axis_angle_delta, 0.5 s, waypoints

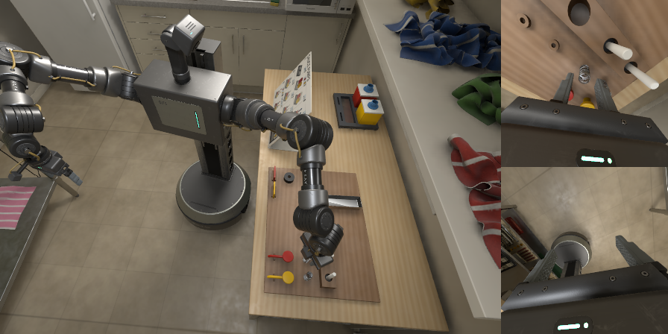R 511 -301 154, 0 0 -100, 0 -100 0, 110. L 506 630 73, 0 0 -100, 77 64 0, 40. Base. Camera 765 474 949, -53 -14 -84, -28 96 2

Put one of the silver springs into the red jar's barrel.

right position: 0.0 0.1 0.0
left position: 0.0 0.1 -1.9; rotation: -0.54 -0.83 -0.10 0.1
base: 0.0 0.0 0.0
